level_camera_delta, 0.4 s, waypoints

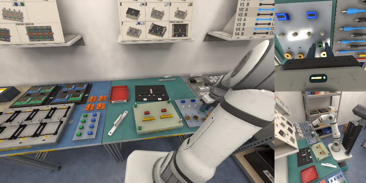R 454 510 373, 0 100 0, 99 0 16, 32. Base. Camera 549, 0 68 73, 100 0 0

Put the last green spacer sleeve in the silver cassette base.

R500506500500500500468
